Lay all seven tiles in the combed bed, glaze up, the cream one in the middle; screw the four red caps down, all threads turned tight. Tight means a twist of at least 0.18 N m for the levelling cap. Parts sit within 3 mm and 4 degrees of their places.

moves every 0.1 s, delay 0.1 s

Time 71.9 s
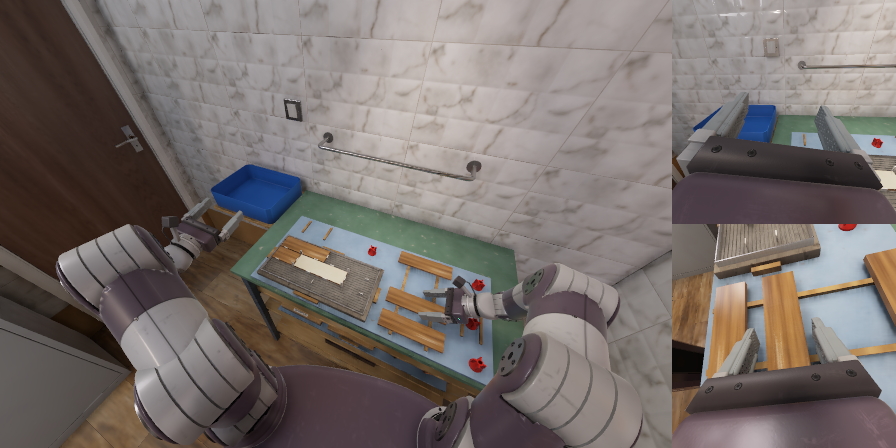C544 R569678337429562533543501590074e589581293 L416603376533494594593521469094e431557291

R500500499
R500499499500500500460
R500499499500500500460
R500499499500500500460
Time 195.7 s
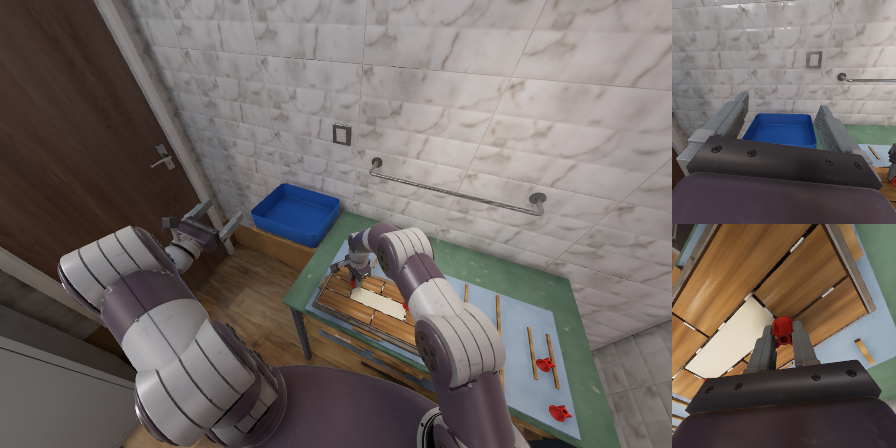C544 R516690364499600498463501593026e531584318 L416604376533493594593521469094e432557290

R501499499500555500500
R501499499500555499500
R501499499500556500500
R501499499500555500500
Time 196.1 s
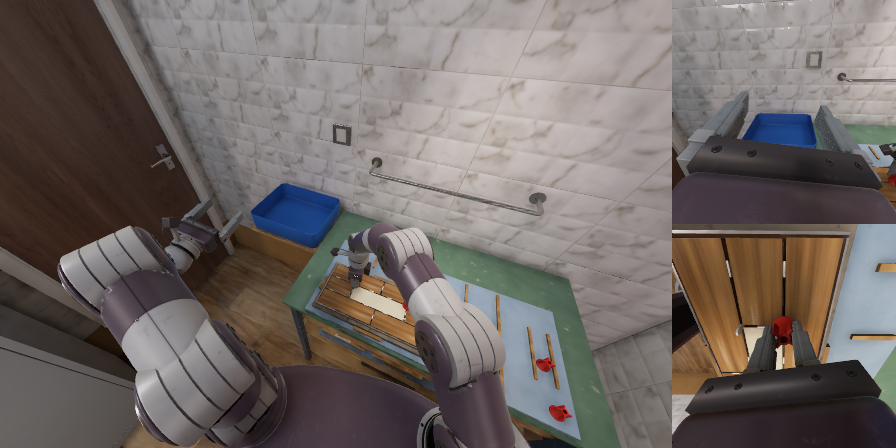C544 R516690364499600499544502590026e531584318 L416604376533493594593521469094e432557290

R501499499500551499519
R501499499500533500500
hold
hold
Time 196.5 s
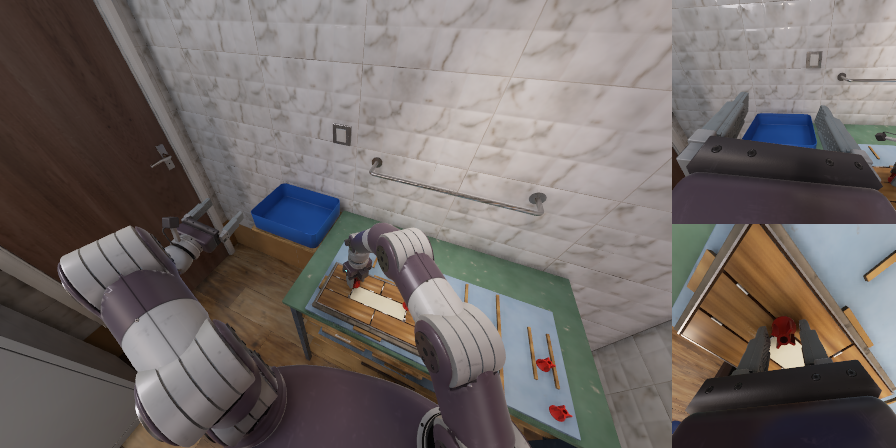C544 R516690364500600499587501550045e531584318 L416604376533493594593521469094e432557290

hold
hold
R500499499500478500500
R500499499500456500500
R501499499500448500500
